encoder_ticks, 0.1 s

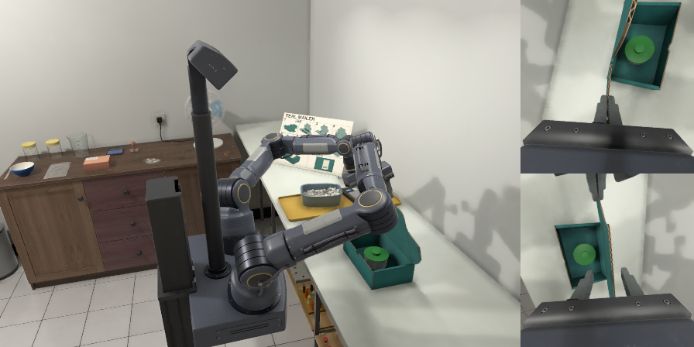R joints 3 62 76 79 -88 94 -22, 551 15 268, 37 -1 -93, 93 -1 37, 50. L joints 42 65 84 88 -77 74 -42, 579 167 182, 28 -31 -91, -96 -14 -25, 1. Torso joints 582. Base. Camera -96 -1046 935, 19 88 -43, 97 -23 -4
2085,2758,2908,2945,1051,3115,1795,50,2529,2787,3003,3047,1170,2895,1569,1,582,0,0,2048

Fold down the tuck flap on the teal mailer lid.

1998,2795,2883,2882,1034,3122,1818,50,2530,2788,3002,3048,1168,2893,1569,0,583,0,0,2048
